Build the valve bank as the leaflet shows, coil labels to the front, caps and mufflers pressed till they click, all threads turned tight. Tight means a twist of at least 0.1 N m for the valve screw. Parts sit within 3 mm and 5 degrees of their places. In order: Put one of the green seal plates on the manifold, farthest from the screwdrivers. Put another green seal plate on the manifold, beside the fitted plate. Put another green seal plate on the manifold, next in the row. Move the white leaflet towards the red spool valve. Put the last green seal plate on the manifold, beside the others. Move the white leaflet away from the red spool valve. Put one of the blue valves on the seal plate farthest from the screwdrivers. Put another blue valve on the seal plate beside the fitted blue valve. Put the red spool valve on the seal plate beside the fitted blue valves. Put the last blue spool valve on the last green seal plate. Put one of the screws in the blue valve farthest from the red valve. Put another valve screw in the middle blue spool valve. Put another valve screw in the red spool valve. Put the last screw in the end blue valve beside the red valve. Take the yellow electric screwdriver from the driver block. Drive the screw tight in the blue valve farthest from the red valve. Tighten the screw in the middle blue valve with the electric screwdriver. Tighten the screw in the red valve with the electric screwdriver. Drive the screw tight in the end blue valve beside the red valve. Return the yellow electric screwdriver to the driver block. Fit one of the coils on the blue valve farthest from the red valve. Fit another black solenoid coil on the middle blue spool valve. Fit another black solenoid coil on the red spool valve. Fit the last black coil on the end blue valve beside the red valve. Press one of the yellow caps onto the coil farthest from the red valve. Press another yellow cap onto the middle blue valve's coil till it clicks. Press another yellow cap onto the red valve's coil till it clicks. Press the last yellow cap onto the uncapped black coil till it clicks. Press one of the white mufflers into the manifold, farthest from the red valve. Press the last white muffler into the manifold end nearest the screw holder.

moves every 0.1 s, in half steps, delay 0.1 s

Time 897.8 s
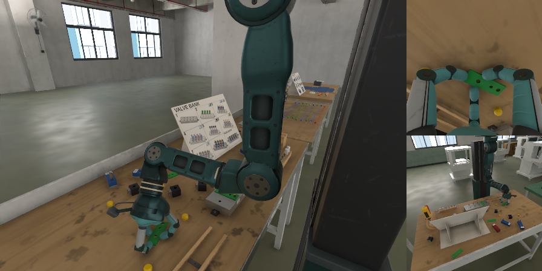C522 R465620360500600500529500596033t500476636i522513638m478512638e530560350

Rt500503498
hold
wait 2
R503478503500502500500
R510454510500508500500
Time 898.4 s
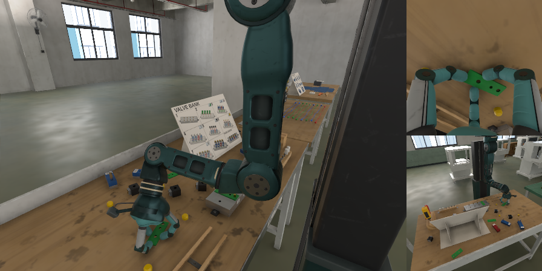C522 R465620360500600500530500596032t500477635i522513637m478512637e530560350

R534440531500526500500
R558438555500546500500
R575446569500564500500
R583460575500576500500
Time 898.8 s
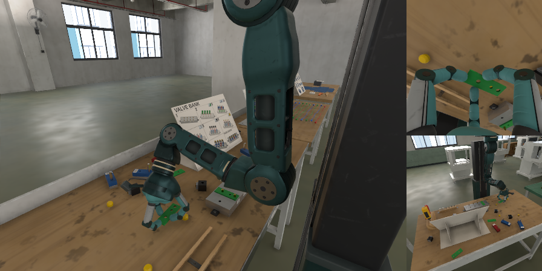C522 R473607368499600500552501585032t500477635i522513637m478512637e534559345

R584472579502586498500
R585480583502592498500
R587486583502594498500
R589490582502594498500
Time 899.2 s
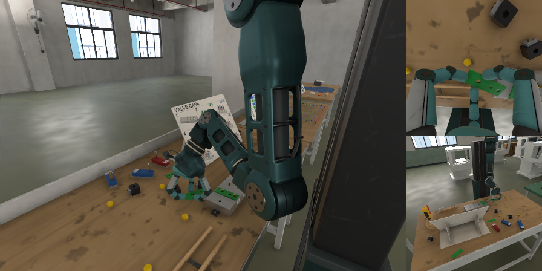C522 R491601385498600500593502537032t500477635i522513637m478512637e532557332

R589494584502592498500
R587498585502588498500
R589506584502580498500
R586514581502570498500
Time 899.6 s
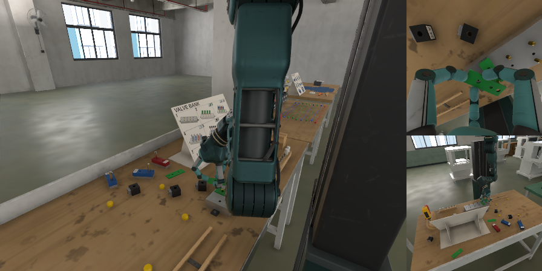C522 R510600403499600500596501472032t500477635i522513637m478512637e521558333

R566524563502552498500
R542530540502532498500
R521528520502514498500
R506520507
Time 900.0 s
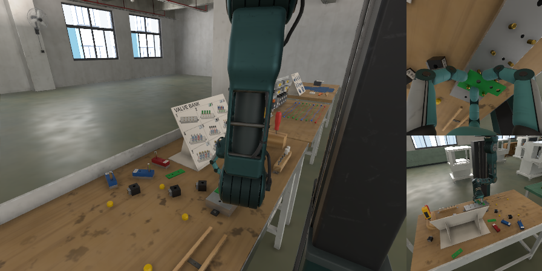C522 R522605414499600500582501442032t500477635i522513637m478512637e519559341

R500510500
hold
hold
hold
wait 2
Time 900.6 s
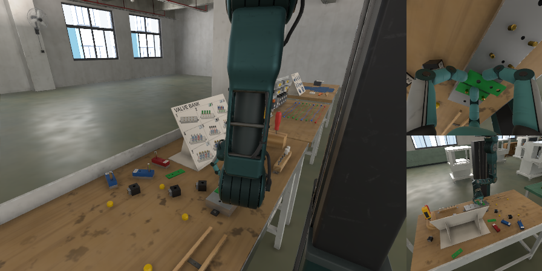C522 R523607415500600501582501442032t500477635i522513637m478512637e519559341

hold
R500502500500502500500
hold
R498504500
R498508500498500500500
